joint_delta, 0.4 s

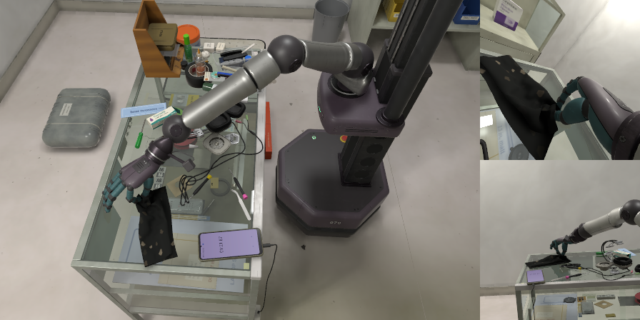R joints -37 63 -6 47 52 17 -52, 705 507 772, 25 27 -93, 64 67 37, 35, tips 22 31 126, 20 39 110, 4 123 122, -14 121 116, -35 111 98. Torso joints 471. Camera 385 966 1631, 3 -58 -81, -100 -6 0

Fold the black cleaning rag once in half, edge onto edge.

R497504498497500495503485t500503499i499497497m500500500r500500500l500500500
